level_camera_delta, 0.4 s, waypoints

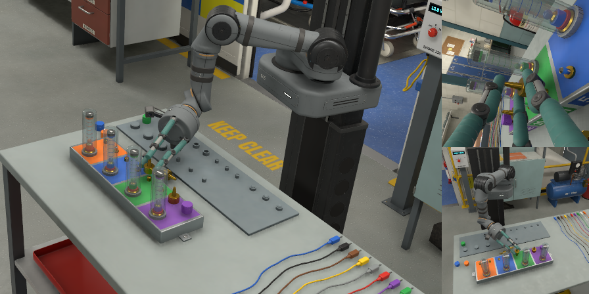R -94 902 1475, -37 17 -91, -77 49 40, 32. Base. Camera 990, 5 50 87, 100 -9 0

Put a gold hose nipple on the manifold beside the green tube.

R501502500500500500491 B500500500
